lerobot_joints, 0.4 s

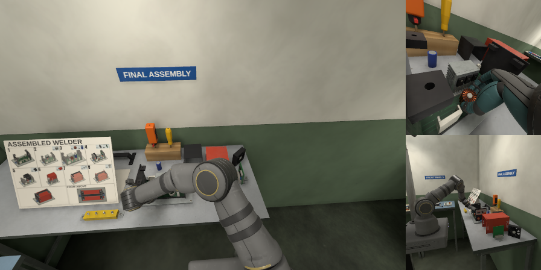R joints -22 55 43 92 -85 77 167, 454 313 44, 35 19 -92, 52 -85 2, 28, tips 14 17 104, 17 58 105, 4 57 105. Torso joints 580. Base. Camera 25 154 713, 77 -5 -64, -7 -100 0
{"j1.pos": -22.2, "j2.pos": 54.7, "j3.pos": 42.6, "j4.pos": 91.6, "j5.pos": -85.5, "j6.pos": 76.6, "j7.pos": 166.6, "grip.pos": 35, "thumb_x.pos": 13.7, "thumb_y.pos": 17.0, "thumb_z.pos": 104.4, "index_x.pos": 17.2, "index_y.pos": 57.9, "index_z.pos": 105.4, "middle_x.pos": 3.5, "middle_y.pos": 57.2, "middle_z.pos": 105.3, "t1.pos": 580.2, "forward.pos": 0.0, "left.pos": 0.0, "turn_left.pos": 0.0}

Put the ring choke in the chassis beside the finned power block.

{"j1.pos": -22.7, "j2.pos": 55.7, "j3.pos": 42.0, "j4.pos": 91.3, "j5.pos": -86.1, "j6.pos": 76.2, "j7.pos": 167.3, "grip.pos": 16, "thumb_x.pos": 14.9, "thumb_y.pos": 34.3, "thumb_z.pos": 100.3, "index_x.pos": 17.0, "index_y.pos": 45.7, "index_z.pos": 102.1, "middle_x.pos": 3.3, "middle_y.pos": 53.3, "middle_z.pos": 103.7, "t1.pos": 580.2, "forward.pos": 0.0, "left.pos": 0.1, "turn_left.pos": 0.0}
